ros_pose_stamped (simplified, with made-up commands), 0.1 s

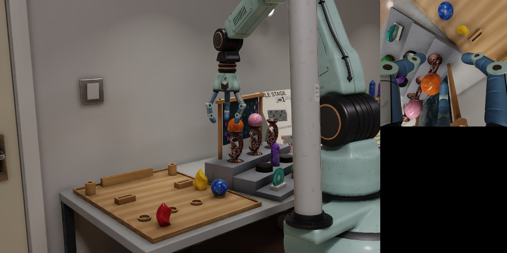R 464 -65 247, 2 2 -100, 97 23 3, 68, tips 0 -42 147, 36 21 147, -36 21 147. Base. Camera -535 857 469, 78 -60 -18, -62 -79 -2
pose: {position: {x: 0.4635, y: -0.0652, z: 0.2466}, orientation: {x: 0.621, y: 0.784, z: 0.016, w: 0.002}}
gripper: {position: 0.0675}
thumb: {thumb_x: 0.0000, thumb_y: -0.0415, thumb_z: 0.1468}
index: {index_x: 0.0359, index_y: 0.0213, index_z: 0.1471}
middle: {middle_x: -0.0362, middle_y: 0.0212, middle_z: 0.1470}
base: {forward: 0.0000, left: 0.0000, turn_left: 0.000}

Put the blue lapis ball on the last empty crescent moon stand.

pose: {position: {x: 0.4483, y: -0.0364, z: 0.2142}, orientation: {x: 0.624, y: 0.781, z: 0.012, w: 0.005}}
gripper: {position: 0.0674}
thumb: {thumb_x: 0.0000, thumb_y: -0.0413, thumb_z: 0.1468}
index: {index_x: 0.0363, index_y: 0.0214, index_z: 0.1467}
middle: {middle_x: -0.0366, middle_y: 0.0212, middle_z: 0.1466}
base: {forward: 0.0000, left: 0.0001, turn_left: 0.000}
